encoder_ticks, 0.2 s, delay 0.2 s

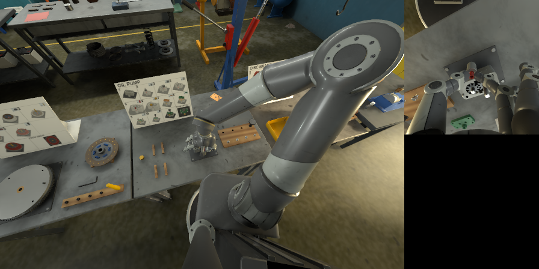R joints 26 32 70 142 -64 45 -14, 321 199 78, 0 0 -100, 5 100 0, 8, tips 0 -16 176, 30 108 170, 0 15 177, -30 108 170. Torso joints 759. Base. Head 8 60. Camera 6 166 791, 50 7 -87, 14 -99 0
2347,2409,2840,3661,1324,2556,1892,8,0,-16,176,30,108,170,0,15,177,-30,108,170,759,0,0,2048,2139,2730

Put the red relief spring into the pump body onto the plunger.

2345,2410,2837,3662,1323,2556,1893,9,0,-18,176,30,108,170,0,17,177,-30,108,170,759,0,0,2048,2139,2729
